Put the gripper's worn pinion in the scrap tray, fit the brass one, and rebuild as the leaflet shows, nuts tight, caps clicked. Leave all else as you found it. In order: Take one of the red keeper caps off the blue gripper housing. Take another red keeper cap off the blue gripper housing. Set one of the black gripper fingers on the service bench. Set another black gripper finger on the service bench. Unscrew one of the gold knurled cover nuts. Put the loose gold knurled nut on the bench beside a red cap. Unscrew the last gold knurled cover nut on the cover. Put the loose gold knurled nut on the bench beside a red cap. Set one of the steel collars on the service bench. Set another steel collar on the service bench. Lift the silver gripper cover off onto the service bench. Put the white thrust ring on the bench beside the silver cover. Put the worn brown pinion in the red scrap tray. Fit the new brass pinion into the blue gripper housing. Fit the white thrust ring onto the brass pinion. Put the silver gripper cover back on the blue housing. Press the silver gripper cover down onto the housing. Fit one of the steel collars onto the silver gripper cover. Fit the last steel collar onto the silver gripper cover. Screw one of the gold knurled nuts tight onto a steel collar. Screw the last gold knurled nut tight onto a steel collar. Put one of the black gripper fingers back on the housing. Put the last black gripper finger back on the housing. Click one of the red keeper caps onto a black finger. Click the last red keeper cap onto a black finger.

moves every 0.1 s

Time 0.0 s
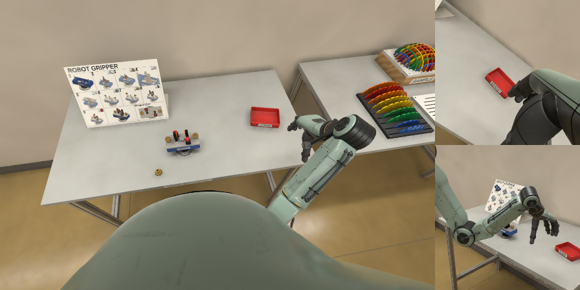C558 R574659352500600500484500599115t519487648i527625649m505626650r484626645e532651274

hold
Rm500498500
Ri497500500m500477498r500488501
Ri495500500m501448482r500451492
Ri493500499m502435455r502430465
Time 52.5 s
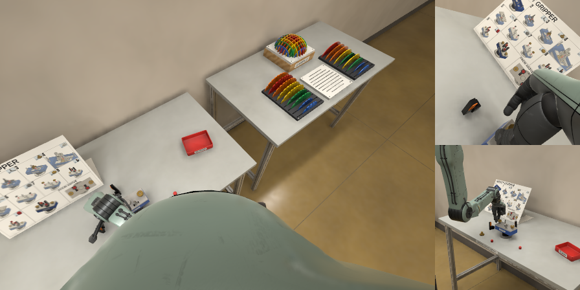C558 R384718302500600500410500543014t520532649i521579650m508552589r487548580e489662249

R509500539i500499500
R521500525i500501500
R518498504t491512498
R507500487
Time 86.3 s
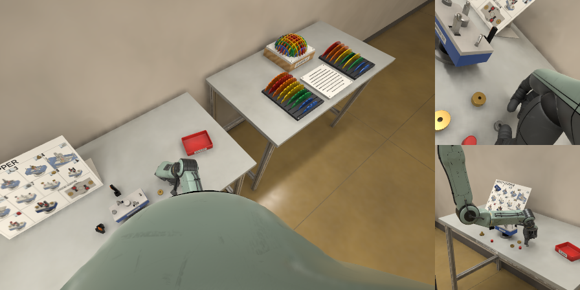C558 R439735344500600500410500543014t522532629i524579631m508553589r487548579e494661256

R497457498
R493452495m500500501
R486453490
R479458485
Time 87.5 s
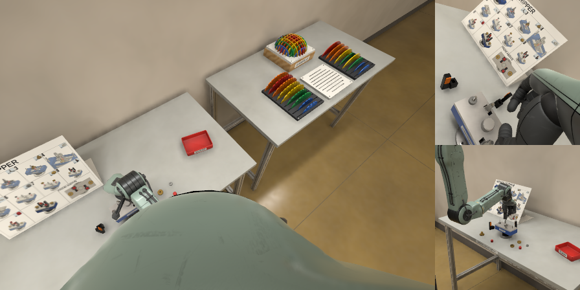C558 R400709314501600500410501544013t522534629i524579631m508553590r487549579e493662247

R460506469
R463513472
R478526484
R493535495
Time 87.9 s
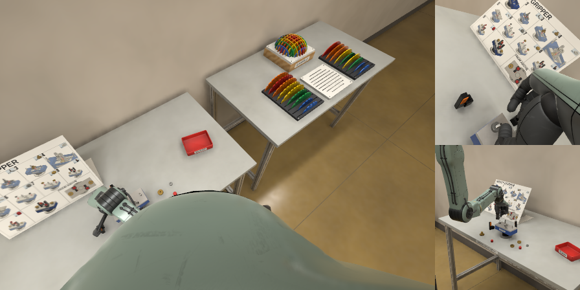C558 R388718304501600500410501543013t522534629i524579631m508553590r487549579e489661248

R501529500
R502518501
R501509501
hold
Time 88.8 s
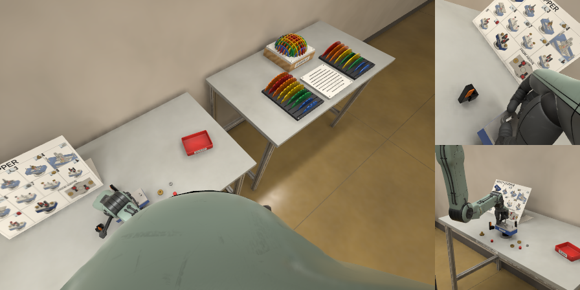C558 R388725304500600500410500543009t522536629i524576631m508553590r487549579e489662248

Rt500503500i501494500
Ri501494500
Ri501494500
Rt500497500i501494500
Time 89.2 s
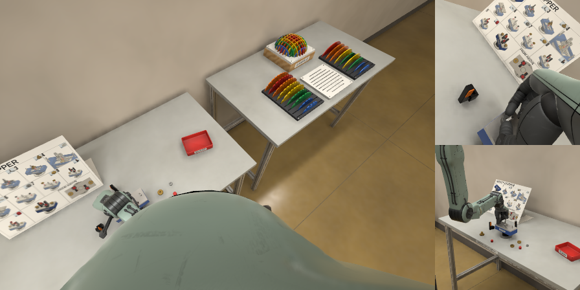C558 R388725304500600500410500543003t522539629i525569631m508553590r487549579e489662248

Rt500499499i500499499
Rt500502498i500498498m500500497r500500498
Rm500499496r500500496
Rt500503499i500497498
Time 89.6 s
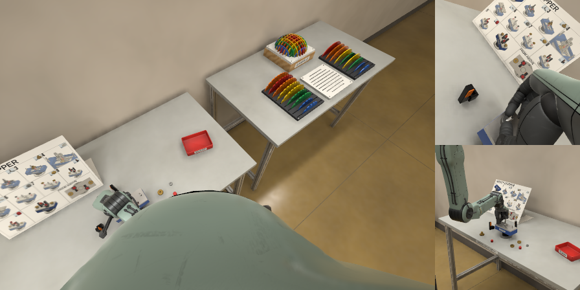C558 R388725304500600500410500543004t522538628i524568631m508553587r487549577e489662248

Rm500500496r500500497
Rm500500496r500500497
Rm500500496r500500497
R500496500m500500497r500501497
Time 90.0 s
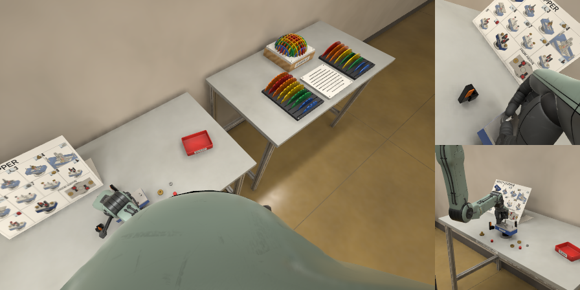C558 R388725304500600500410500543003t522538628i524568631m508552583r487549574e489662248

R500490500
R500480500
R500467500
R488466503500496500500
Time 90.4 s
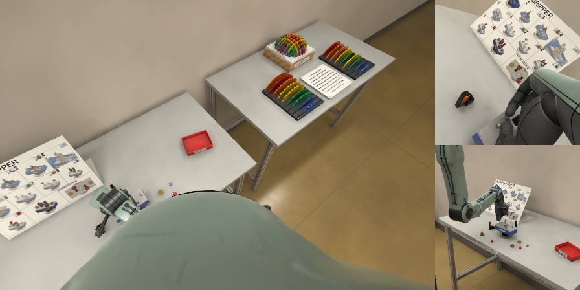C558 R388716304500600500410500543003t522538628i524568631m508552581r487550572e489662248

R467477508500491500500
R453490511499486499500
R449500512499483499500
R456511511500483500500
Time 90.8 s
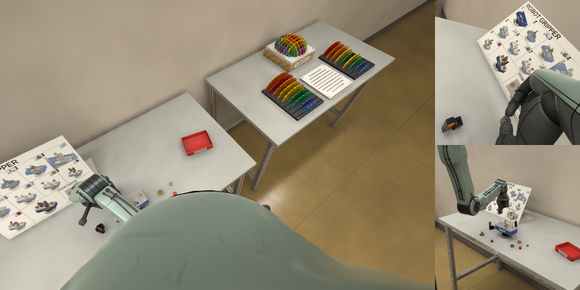C558 R370710308501600500403501525003t522538628i524568631m508552581r487550572e473657259

R469521507500484501500
R479527505500486501500
R486530504500488501500
R491532502500490501500
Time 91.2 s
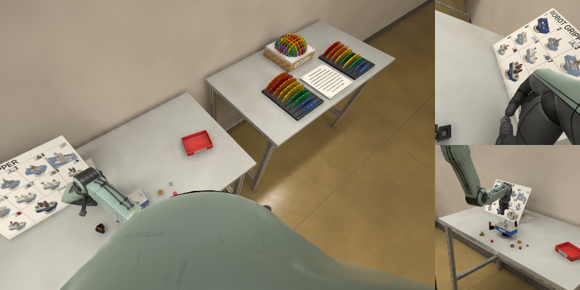C558 R359721311501600500400501503003t522538628i524568631m508552581r487550572e459651268

R494534501500491501500
R496533501500493501500
R499532501
R500531500501499501500
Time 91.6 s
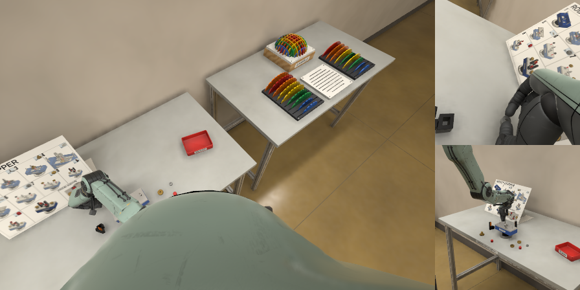C558 R357735311501600499400501493003t522538628i524568631m508552581r487550572e452645274

R501525500501499501500
R501517500
R501510500
hold
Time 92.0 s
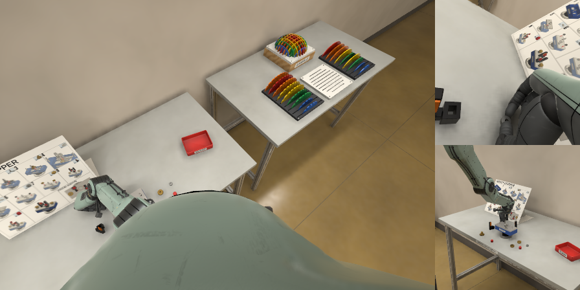C558 R357744311500600500400500492003t522538628i524568631m508552581r487550572e447641277

hold
hold
hold
Ri500497499m500501499
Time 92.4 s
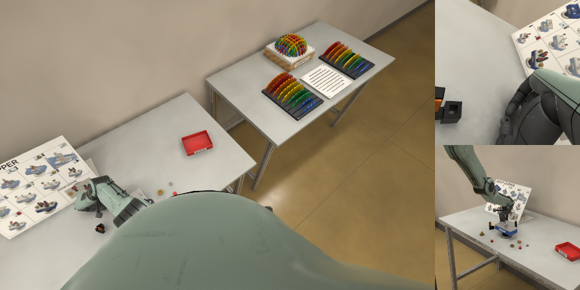C558 R357744311500600500400500492003t522538628i524568631m508552581r487550572e447641277

Rt500501500i500499500m500500499
Rt500499500i500501500m500499500
Rm500499501
Rt500499500
Rt500497500i499506500m500500504r500499503
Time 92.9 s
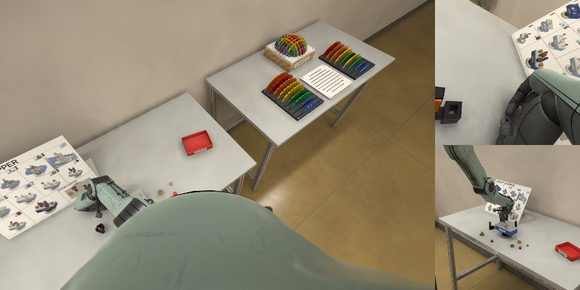C558 R357744311500600500400500492005t522537629i524569631m508552581r487550572e447641277

R500499500t500494500i499510500m500500506r500499505
R500498500t500496500m500500506r500499506
R500495500t500499500m500501505r500500505
R500490500t500502500r500500503
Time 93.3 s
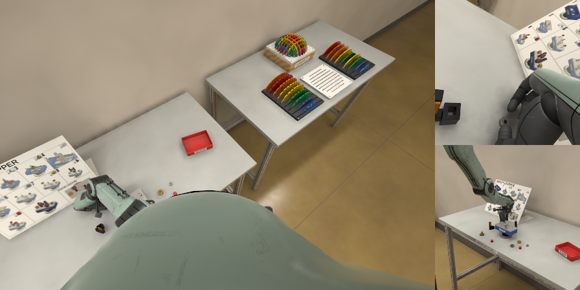C558 R357742311500600500400500492014t522533629i523579631m508552588r487549578e448642276

R500483500
R500477499r500500501
R500469500
R501464500
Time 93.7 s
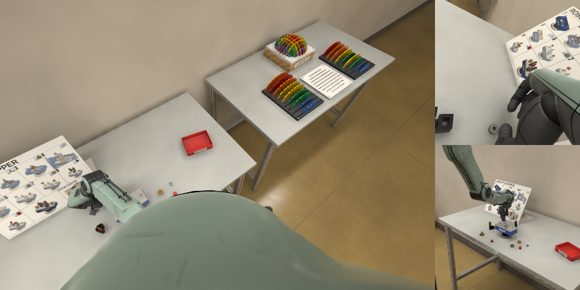C558 R357730311500600501400500492013t522534628i523579631m508553589r487549580e454647272

R501460500
R500458500
R499461500
R500468500
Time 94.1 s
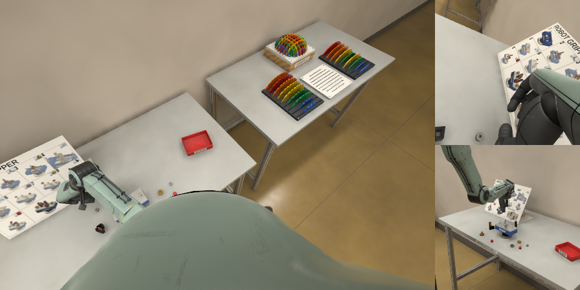C558 R357713311499600501400499492013t522534628i523579631m508553589r487549580e458650270

R500481500
hold
hold
hold
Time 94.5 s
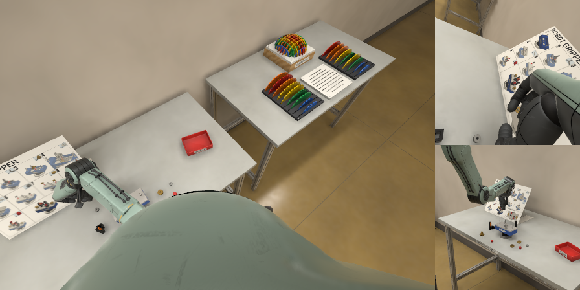C558 R357710311500600500400500492013t522534628i523579631m508553589r487549580e458650270

hold
Rt500498504i499503505
Rt501488513i497515515
Rt500472520i496532519
Rt501464516i498538512
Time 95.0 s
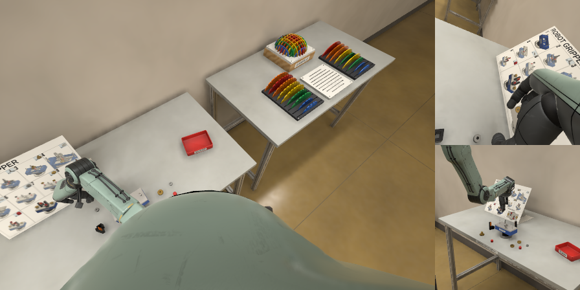C558 R357710311500600500400500492044t523515646i519604650m508553589r487549580e458650270

Rt498466506i499529502
Rt497479499
Ri500504499
hold
hold
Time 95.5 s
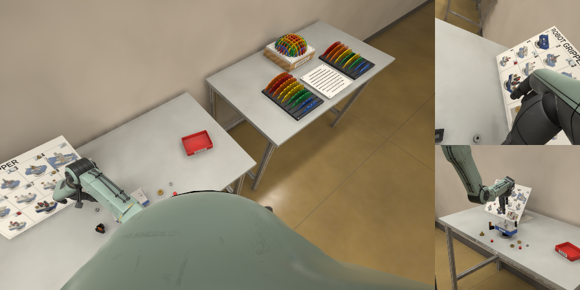C558 R357710311500600500400500492082t520488648i519624649m508553589r487549580e458650270

R506491500t500505501
R514483501500498500500t500509501i500496501
R526486502500493500500t500511501i500493502
R535493503499487500500t500511500i500490501
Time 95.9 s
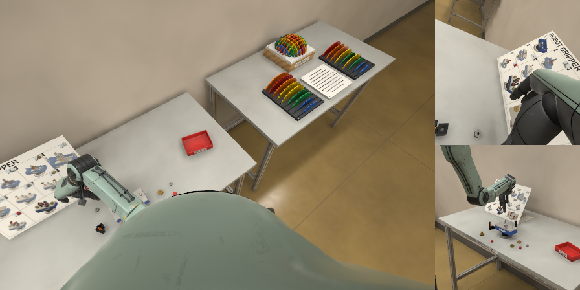C558 R363705312500600501401500487072t520496649i519621650m508553589r487549580e462652269

R536497502499484501500t500510500i500490501
R532499503499484501500t500511500i500490500
R530501502499483500500t500511500i500490500
R530500502499483499500t500511500i500490500
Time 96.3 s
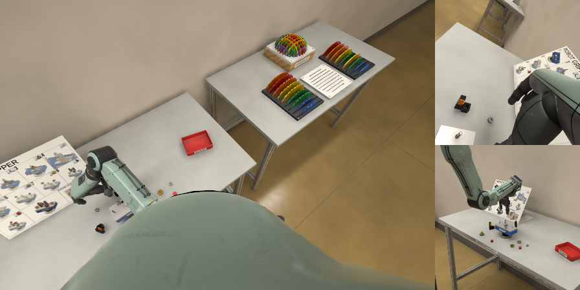C558 R378704312498600500407498464052t520509649i520607650m508553589r487549580e468653270

R531501502499483499500t500511500i500490500
R533502502499484500500t500510500i500490500
R536505502499486500500t500509500i500490500
R537510503499488500500t500508500i500490500
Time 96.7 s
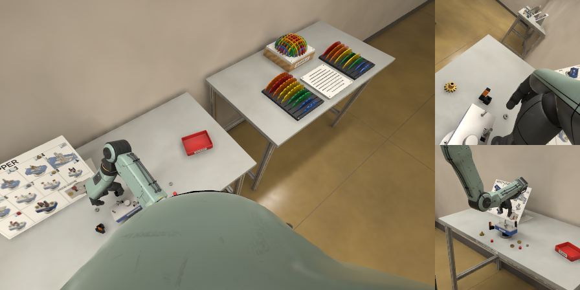C558 R392705313497600499418497443033t520521649i520595650m508553589r487549580e472654271

R525515502t499509500i500489500
R512518501500498499500t499508500
R504512500t500503500i500494500
Rt500499500
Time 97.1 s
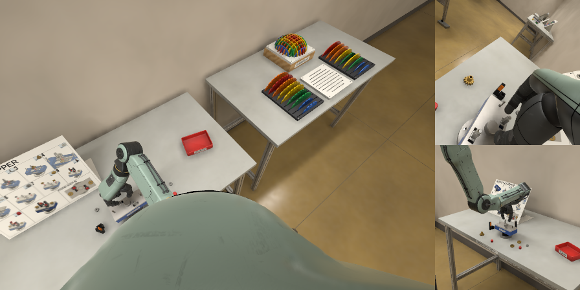C558 R399711314498600498422497438019t519530649i520584650m508553589r487549580e475655271

Rt501503499i501493499m500500499r500500499
R500500500t500501500i500497500m500500501r500499500
R500502500t500502499i500497499m499500500r500499500
R502511498t500501500i500501500m499500501r500500501
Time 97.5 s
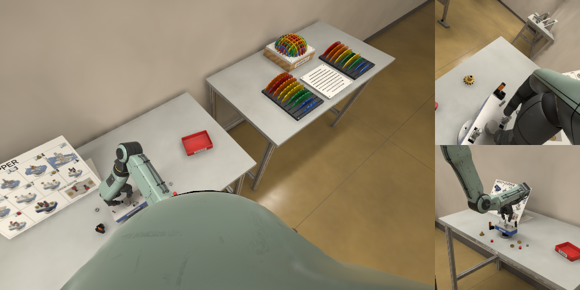C558 R399712314498600498422497438016t519531649i520580650m508553589r487548580e475655271

R503519496
R502519496
R501514499
R500508500
